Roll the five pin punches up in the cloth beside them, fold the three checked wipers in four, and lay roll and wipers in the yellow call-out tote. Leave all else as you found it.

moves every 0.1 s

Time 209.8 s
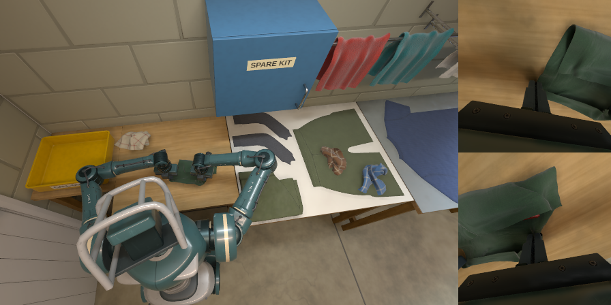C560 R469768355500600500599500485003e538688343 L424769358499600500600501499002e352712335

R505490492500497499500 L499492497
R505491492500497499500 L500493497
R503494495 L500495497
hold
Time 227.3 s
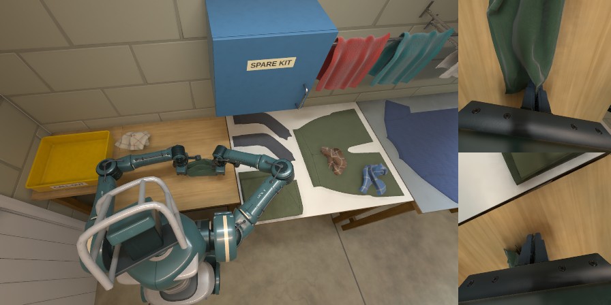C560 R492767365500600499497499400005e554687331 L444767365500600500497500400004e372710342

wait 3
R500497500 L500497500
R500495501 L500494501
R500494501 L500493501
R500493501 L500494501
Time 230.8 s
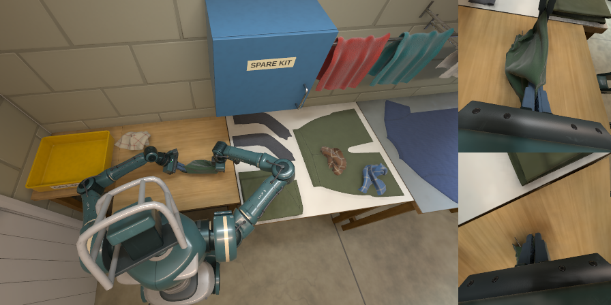C560 R492761367500600499497499400005e554685331 L446760367567574499497500400004e346728327

hold
hold
R500502498 L499503497500501507500
R500506496 L497507495500500514500
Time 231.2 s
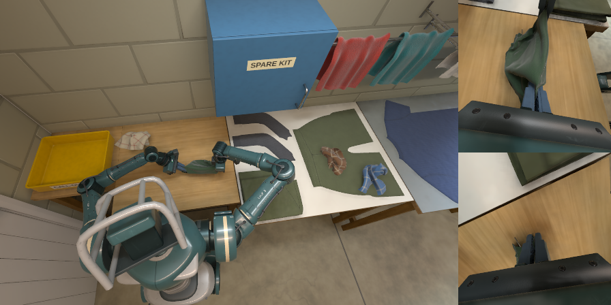C560 R492761367500600499497499400005e554685331 L446761366564577498497500400004e347727328

R500508496 L496509496500500517500
R500507496e500500500 L496509496500500517500
R500507496e501498499 L496508496501500517500
R500507496 L496508495501500517500
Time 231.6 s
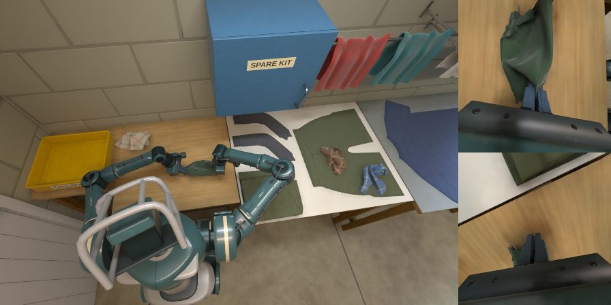C560 R492765365500600499497499400005e554686331 L445765364542591499497500400004e353721333

R500508496 L497508496500500517500
R500508497 L498507498500500516500e520486512
R500507498 L499507499501499515500e521488511
R500507498 L499507499501499515500e523490510
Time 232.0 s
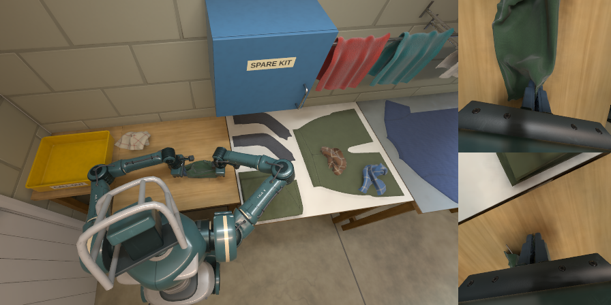C560 R492768364500600499497499400005e554687331 L444768363522598499497500400004e362716338

R500508498 L499507498500500515500e526490510
R500508498500500500510 L500507498500500514510
R500505499500500500507 L500505499500500509508
hold
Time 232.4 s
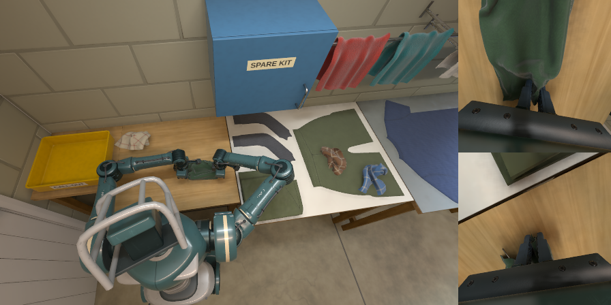C560 R492771363500600499497499400012e554688332 L444771362500600500497500400014e371713341

L500499500
hold
R500500500
hold
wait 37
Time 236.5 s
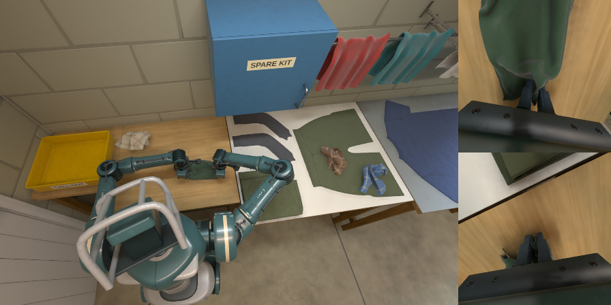C560 R492771363500600499497499400012e554688332 L444771362500600500497500400012e371713342

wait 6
R500500500500500500511 L500501500500500500511
hold
hold
hold
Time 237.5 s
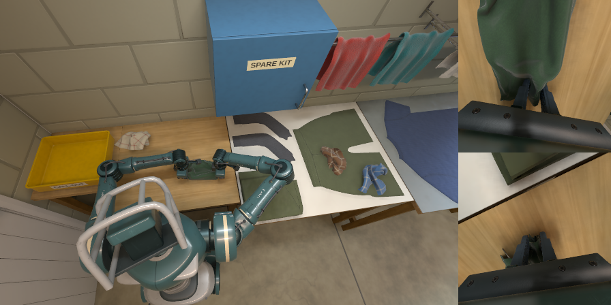C560 R492771363500600499497499400023e554688332 L444771362500600500497500400023e371713342

R500500500500500500511 L500500500500500500511
hold
hold
hold
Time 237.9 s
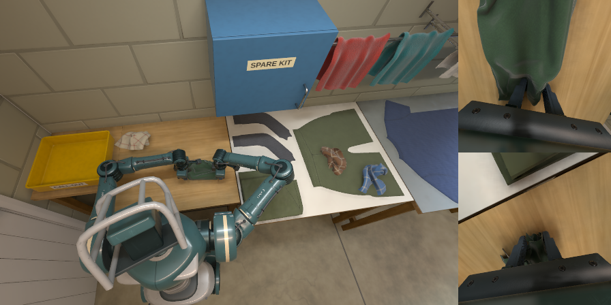C560 R492771363500600499497499400034e554688332 L444771362500600500497500400034e371713342

R500499500500500500503 L500498500500500500503
R500493501 L499493501
R501486503500500500503 L498486502500500500503
R501483504 L498483503
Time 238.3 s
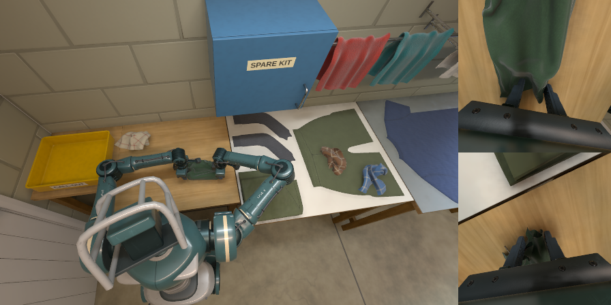C560 R492768363500600499497499400040e555687331 L444768363500600500497500400040e371711342

R501483504 L498483504
R498482508 L495482508
R494481512 L492481512
R492480514 L491480514
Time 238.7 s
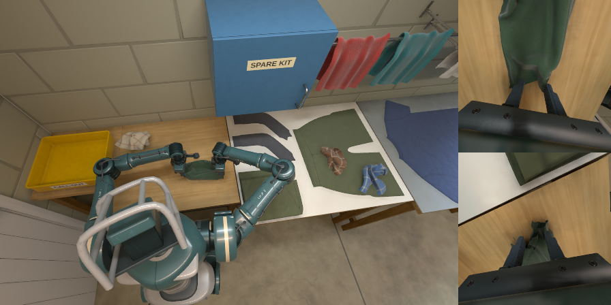C560 R491760367500600499497499400040e554684331 L442760366500600500497500400040e370707342

R492480514 L491480514
R493480514 L492480513
R493482513 L492481513
R495489508 L495489508
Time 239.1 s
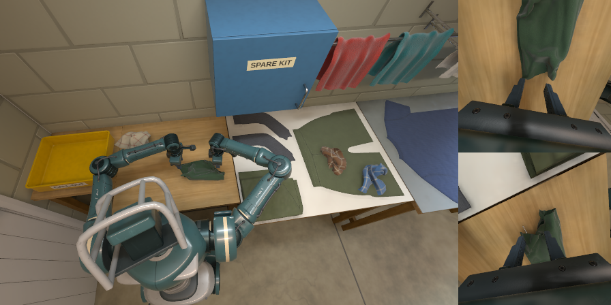C560 R488752373500600499497499400040e550681333 L438751372500600500497500400040e369703342

R498496503
hold
hold
R500502502500492500500 L500501501
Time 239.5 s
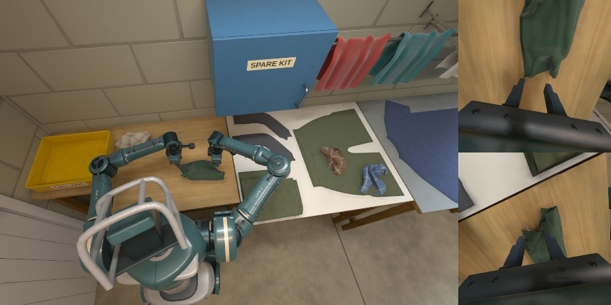C560 R487751374500600499498499400040e549681334 L437751373500600500497500400040e369703342

R499504504500484500500e498500502 L500503502500499500500
R498505504500482500500 L500505502
R497504504500482500500 L499505502500499500500
R498504504500481500500 L499505502500498500500
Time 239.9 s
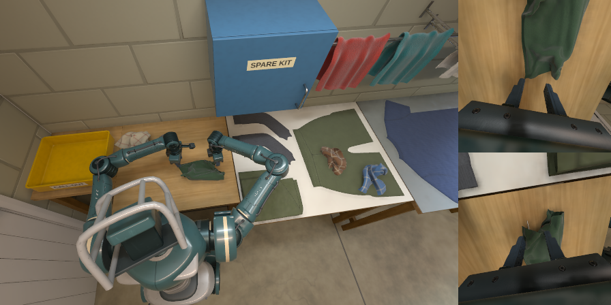C560 R487753376500600499526499403040e548682335 L437752374500600500499500400040e369703342

R498505504500481500500 L499505502
R498505504501482500500 L499504502500499500500
R498504504501482500500 L499504502500499500500
R498504504500482500500 L500505502500498500500
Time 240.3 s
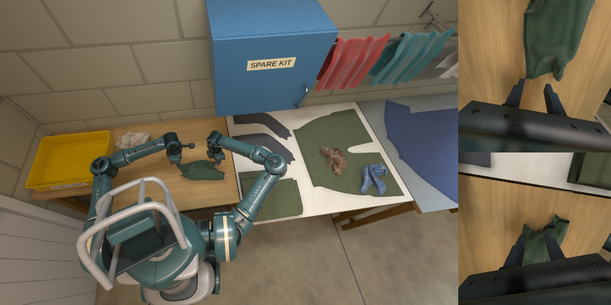C560 R486755377500600500552500415040e547684336 L437754374500600500501500400040e369704342

R498504504500482500500 L500505502500498500497
R498505504500482500500 L499504502
R498504504500482500500e496501503 L499504502500499500500
R497504505500482500500e497500502 L499504502
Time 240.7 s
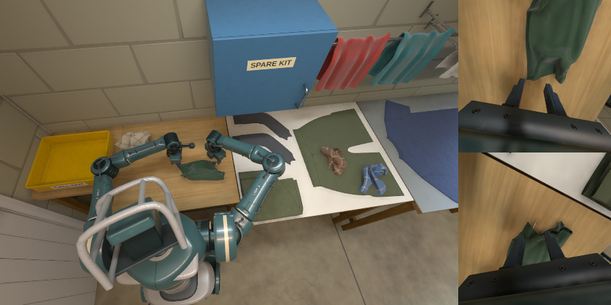C560 R485756379500600500574500432040e546685338 L437756375500600500503500400037e369705342

R498504505500482500497e496502503 L500504502500499500500
R498505504500481500500 L500504502500498500500
R498504504500482500500 L499504502
R498504504500482500500 L499504502500499500500
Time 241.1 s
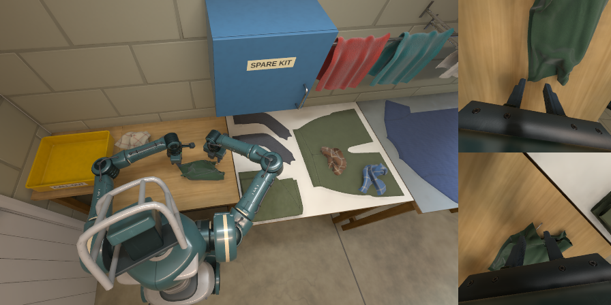C560 R484758381500600499590500455037e544686339 L436758376500600500505500400037e369706342

R497504504500482500500 L499505502500499500500
R497505504500482500500 L500505502500498500500
R498505504500482500500 L499504502
R499504504500482500500 L499504502500499500500
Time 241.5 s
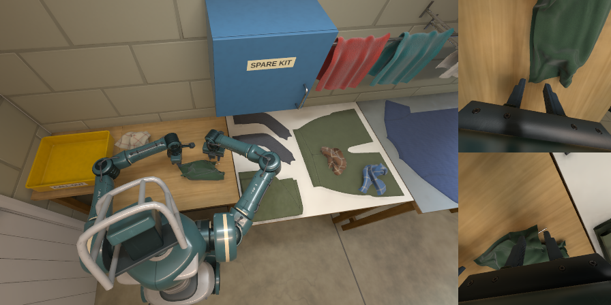C560 R483760383500600499598500479037e543688341 L436760377500600500507500400037e370707342

R498504504500482500500 L499504502501499500497
R498504504500481500500 L500504502501499500500
R498506504500483500500 L499506502500499500500
R499516502500490500500e496505503 L500516502e501506499
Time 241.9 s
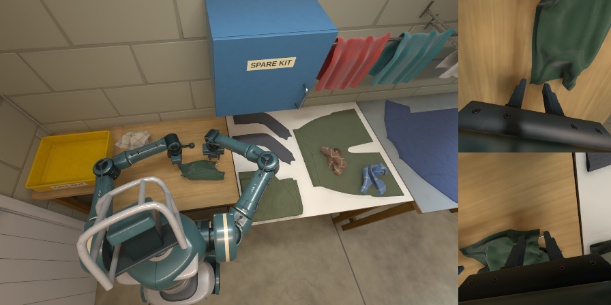C560 R482763385500600499600500508037e541690342 L436763378500600500509500400034e370709342

R499525501e497508503 L500525502e503510500
R500521500e498508502 L500521502e501508499
R500512500 L499512501
R500507500 L500507500
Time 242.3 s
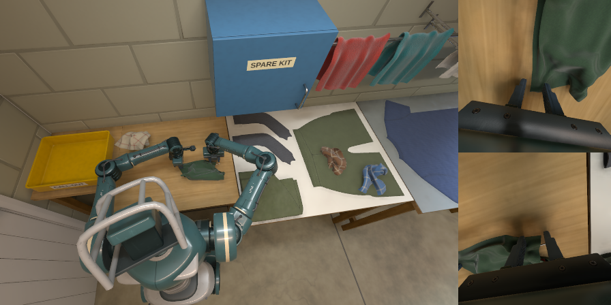C560 R482771385500600499600500509037e540693343 L436771379500600500509500400034e370712341

R500506500 L500506500
R500504500 L500504500
hold
hold
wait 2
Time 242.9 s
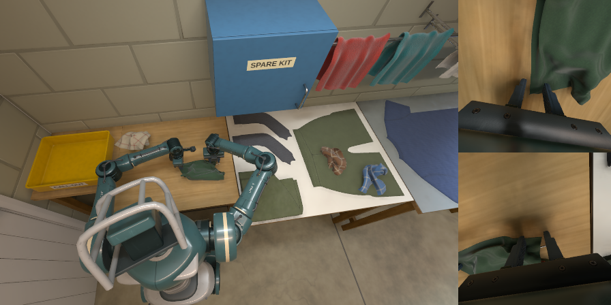C560 R482772385500600499600500509037e540694343 L436772379500600500509500400034e370713341

R500501500500499500493 L500500500500499500495
hold
R500501500500500500500
hold
hold
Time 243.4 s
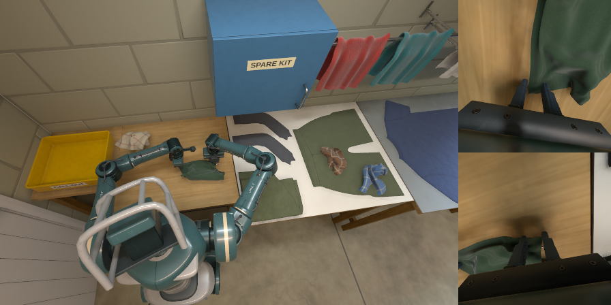C560 R482772385500600499600500509030e540694343 L436772378500600500510500400029e370713341

R500501500500500500493 L500500500500500500494
hold
hold
hold
R501501500500500500494 L500500500500500500493
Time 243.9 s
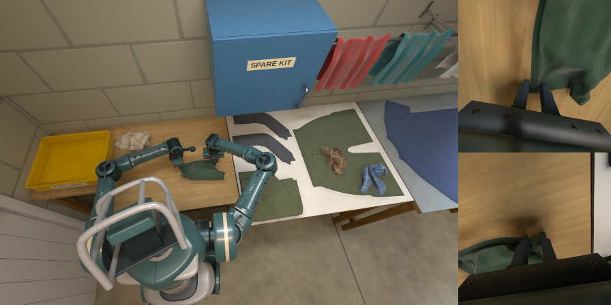C560 R482772385500600499600500509023e540694343 L436772378500600500510500400023e370713341

hold
hold
hold
R500501500500500499494 L500500500500500500495
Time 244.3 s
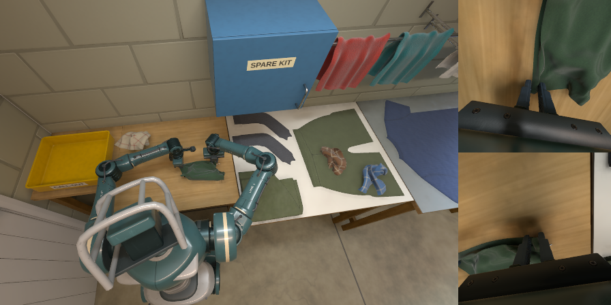C560 R482772385500600499600501509013e540694343 L436772378500600500510500400012e370713341

hold
hold
hold
R500501500500500500497 L500501501500500500497
R500501500500500500504 L500501501500500500497
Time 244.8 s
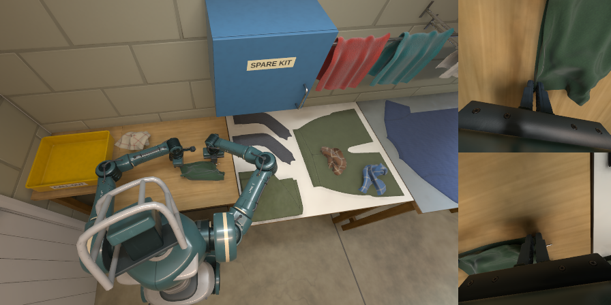C560 R482772385500600499600500509007e540694343 L436772379500600500510500400007e370713341

R501501500500500500509
hold
R500501500500500500495
hold
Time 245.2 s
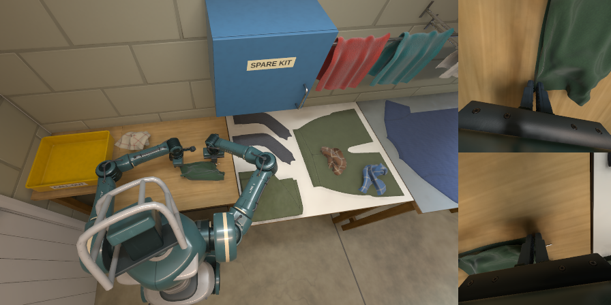C560 R482772384500600499600500509004e540694343 L436772379500600500510500400007e370713341

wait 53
L500501500
hold
hold
R501492497 L501492498
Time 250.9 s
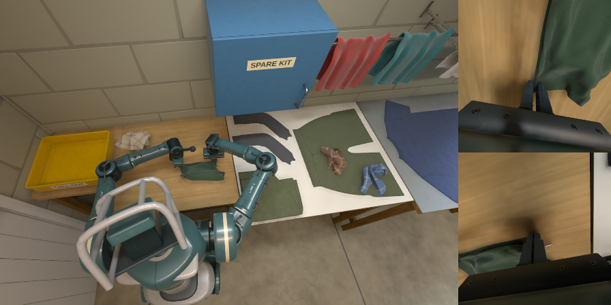C560 R482772384500600499600500509002e540694343 L436772379500600500510500400007e370713341

R502483494 L502483496
R502478494 L502478495
R502478491 L502479493
R505477482 L505478485
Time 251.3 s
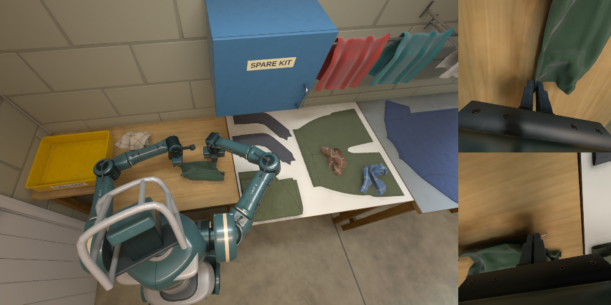C560 R483764381500600500600500509002e543690341 L436764376500600500510500400007e369709341

R509475472 L508475474
R510474467e521486481 L509474469
R511476466e519487481 L509476469
R510485464496500499500e516493484 L507485468496500500500
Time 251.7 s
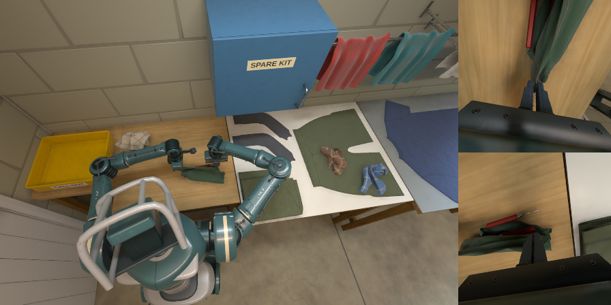C560 R487753368500600500600500509002e552685333 L440753364500600500510500400007e368705341

R509493462492500499500e513497487 L507494465492501500500
R509497461490500499500 L507498464490500499500
R509499461490500499500 L507499465490500499500e500503500
R507506464491500498500 L506506467491500499500
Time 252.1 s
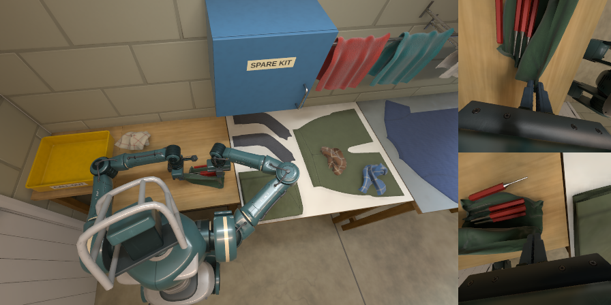C560 R491751351501599488600500509002e558685327 L443751348501599488509487401007e369705341

R506514468491500499500 L506514470492500499500
R506518470491500499500 L505518472492500499500
R505516473492500499500 L505516475492500500500
R503509483 L503509484495500500500
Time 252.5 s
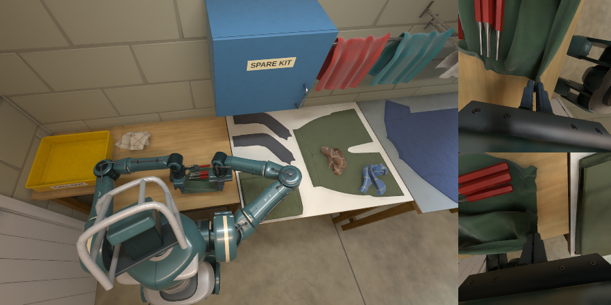C560 R493757338502597475600500509002e561689325 L445757336502597476509476403007e369711341

R501503494 L501503495
hold
hold
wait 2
R500500501
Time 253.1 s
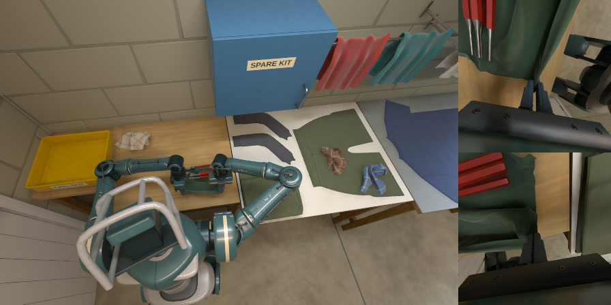C560 R493758336502597474600500509002e561689325 L446758335502597474509474404007e370712341

hold
hold
hold
R502508485493499499500 L501507483494500499500
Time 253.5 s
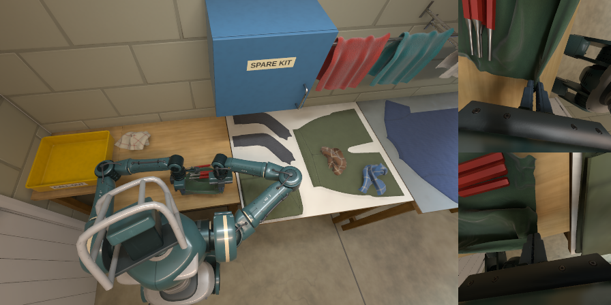C560 R493758336502597474600500509002e561689325 L446758335502597474509474404007e370712341

R504515469487499498500 L503515466487500499500
R505517463485500498500e501509501 L505518460485500499500
R505516464486500499500e501509500 L505517462486500499500
R504511470489500499500e501508500 L503512469489500499500
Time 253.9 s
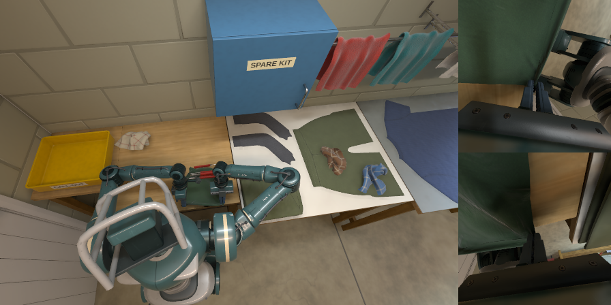C560 R495765320504588453600500509002e561693325 L447766317504589454509454412007e370722339

R503507477492500499500 L503507475492500499500
R503505480494500499500 L502505479494500499500
R503505481495500499500 L502505479495500499500
R502505481495500500500 L502505479495500499500
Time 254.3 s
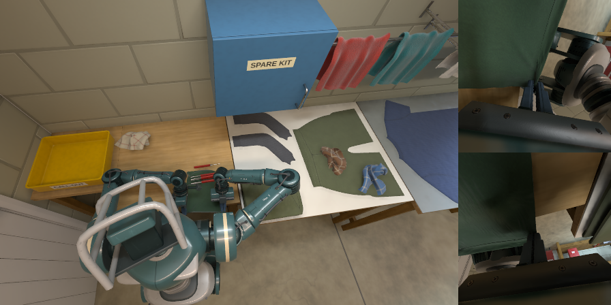C560 R496768311505584446600500509002e562696325 L448768308505584446508446416007e370727338

R502504482495500500500 L502504481495500500500e502506498
R502502489 L502503489
R501501496 L501501496499500500500
hold
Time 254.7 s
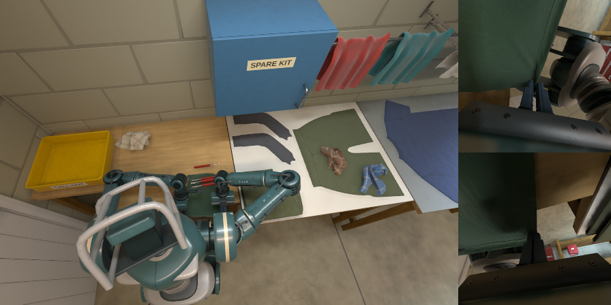C560 R496769307505582443600500509002e563697324 L449769303505582443508443418007e371729337

hold
hold
R500500500499500500513 L499500500500500500508
hold
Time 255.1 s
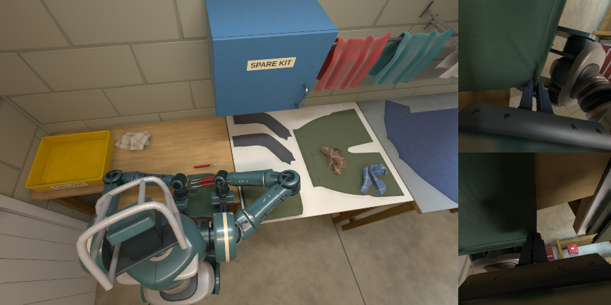C560 R496769307505582442600500509008e563698324 L449769303505582443508443418013e371729337

L500500500
hold
R500500500500500500515 L500500500500500500515
hold
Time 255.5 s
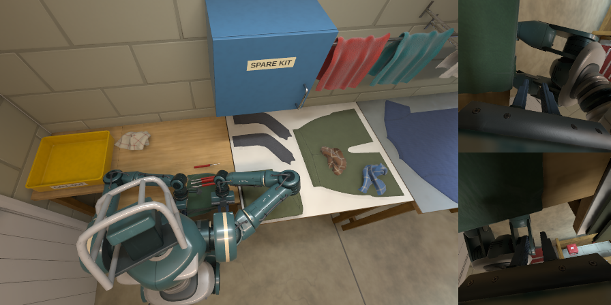C560 R496769307505581442600500509028e563698324 L449769303505582443508443418029e371729337

hold
hold
R500499501501500500500 L500499501500500500504
R499483506505503498500 L496483506504500500500
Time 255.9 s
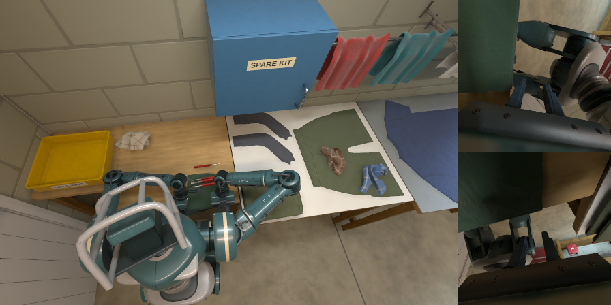C560 R496768308505582443600500509030e563697324 L449768304505582444508443418034e370729337

R499465513509507496500 L490464513509500501500
R496468519509511495500e503480493 L481466524512500501500
R491483523508514495500 L473478535514501502500
R488492526507516495500 L469485541515501502500
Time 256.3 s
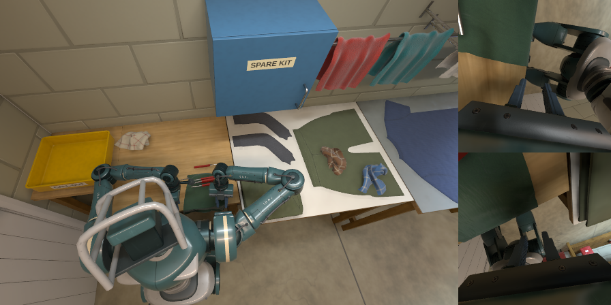C560 R494757317502589454599492490030e563690322 L439755316503592461508461408034e364717339

R489494526507516495497 L470486542515500502500
R490495526507515495500 L470487542515500502500
R490495527507515495500 L470487542514500502500
R489495527507515495500e489488509 L474492539512500501500e479485491
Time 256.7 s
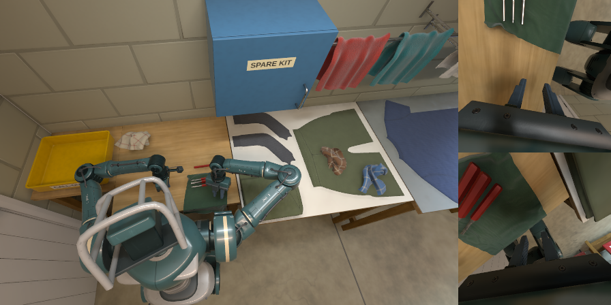C560 R489754329500593463593486466027e560687326 L426750335502598482509482402034e353709335

R489494526507515495500 L480500536510500501500
R490494525507515495500 L483504534508500501500
R491495526508515495500 L483504534507500501500
R490495526508515495500 L483503534508500501500
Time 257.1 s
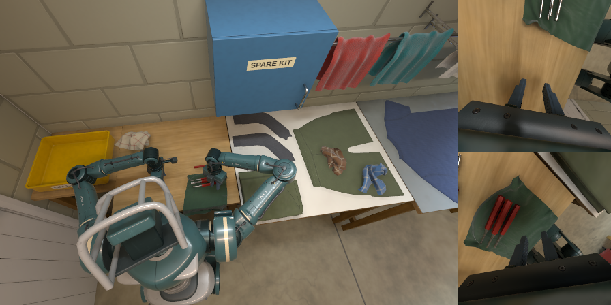C560 R485752340501596474581484444027e554683330 L419751350501600494509494401034e347707332

R490494526507515495500 L484503533508500501500
R489499525506515496500 L490502522505500501500
R487505524505515498500e485494510 L496501509
R486508523505515499500
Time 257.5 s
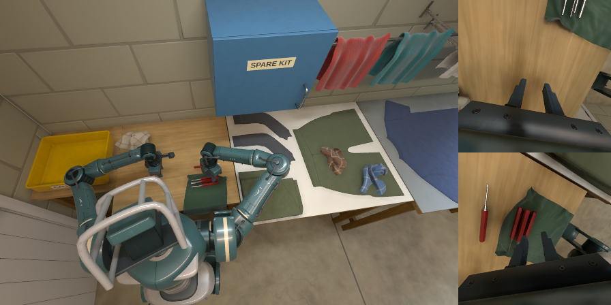C560 R480752350501598481567485428027e548680334 L415752358500600500509500400034e345707331

R486508524505515499500
R486509524505515499500
R487508523505515499500
R487508523505515499500
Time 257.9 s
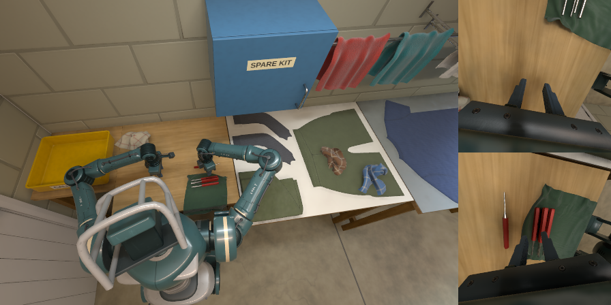C560 R474756361500599489546490412027e541680339 L415752358499600500509500400034e345707331

R486508523504515500500
R486508524505515500500
R487508523505515499500e481498509
R487508523505515499500
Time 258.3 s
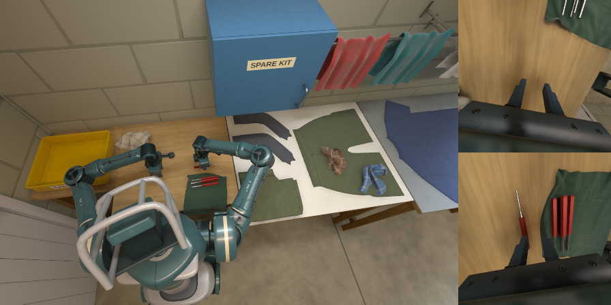C560 R468760372499600496524496403027e534680343 L415752358499600500509500400034e345706331

R487508523505515499500
R492506516503510499500
R497502506
hold
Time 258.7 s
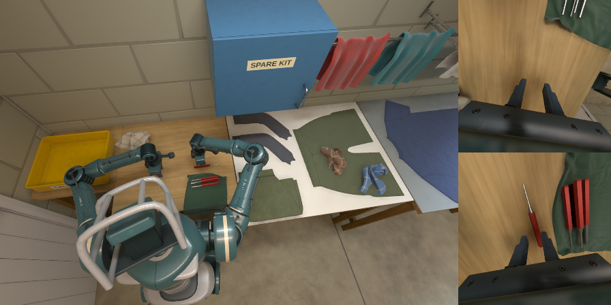C560 R465762377500600499513499401027e528681346 L415752358499600500509500400034e345706331

hold
hold
hold
R500511499500498500496
R499522497500497500500
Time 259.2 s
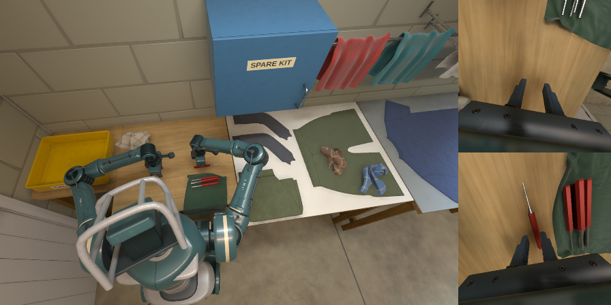C560 R465765377500600499515499401023e528681346 L415752358499600500509500400034e345706331

R499520498
R499512499500499500500
R500509500
R500508500
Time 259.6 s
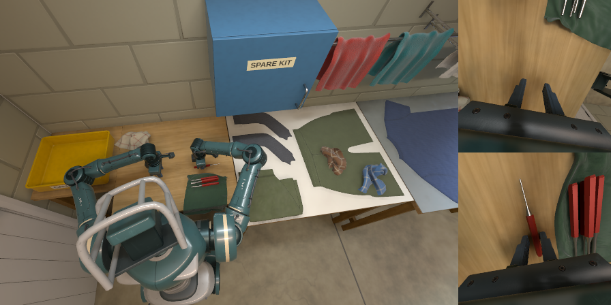C560 R465771377500600499516499401023e527685348 L415752358499600500509500400034e345706331

R500505500
R500502500
hold
R500500500500500500493
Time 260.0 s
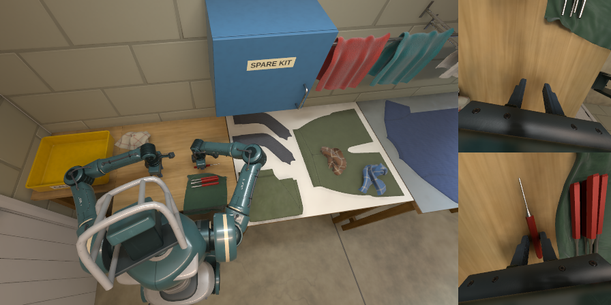C560 R465772377500600499516499401023e527686348 L415752358499600500509500400034e345706331

hold
hold
R500500500500500500494
hold
